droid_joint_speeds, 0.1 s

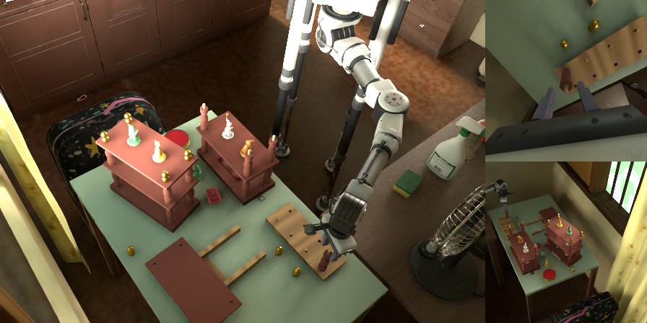R joints -43 91 95 56 -94 -86 -142, 885 172 139, 0 -1 -100, -78 -63 0, 42. Torso joints 665. Base. Camera 1531 67 1276, -59 -16 -79, -33 94 5

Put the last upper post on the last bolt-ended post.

[0.00, -0.04, 0.01, 0.00, 0.03, 0.03, 0.00, 0.62, -0.001, 0.000, 0.000, 0.00]
